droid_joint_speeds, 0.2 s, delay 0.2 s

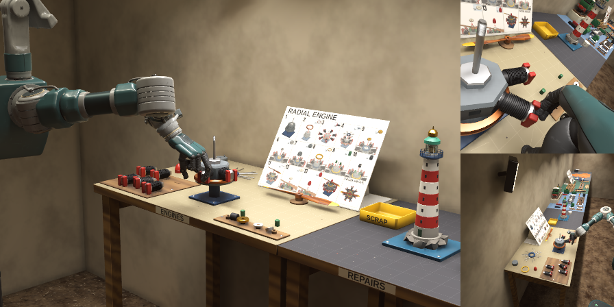R joints 105 46 -115 119 -123 89 -51, 520 -184 904, 9 7 -99, 63 -78 0, 47, tips 15 16 125, 18 79 125, 6 77 126, -10 41 66, -21 39 60. Torso joints 638. Base. Camera -390 -2011 1433, 48 85 -22, 87 -49 0

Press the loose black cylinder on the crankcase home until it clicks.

[-0.01, -0.03, 0.00, -0.03, 0.01, 0.00, 0.00, 0.53, 0.000, 0.000, 0.000, 0.011, -0.002, -0.004, 0.000, 0.000, 0.000, 0.000, 0.000, 0.000, 0.000, 0.000, 0.000, 0.000, 0.000, 0.001, 0.00]
